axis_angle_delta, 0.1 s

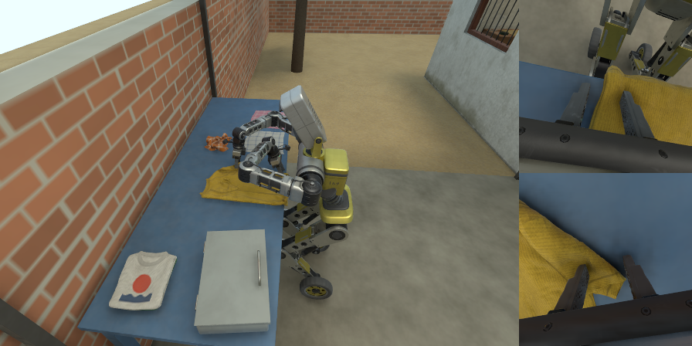R 468 -173 15, 10 7 -99, 4 -100 -7, 47. L 191 -135 16, -40 3 -91, -3 100 5, 42. Base. Camera 127 1055 1013, 13 -75 -65, -99 -15 -1

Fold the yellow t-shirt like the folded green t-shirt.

right position: 0.0 0.2 -0.2; rotation: -0.68 0.73 -0.06 0.1; gripper: 0.7
left position: 0.0 0.2 -0.2; rotation: 0.98 0.15 0.14 0.1; gripper: 0.2
base: 0.0 0.0 0.0
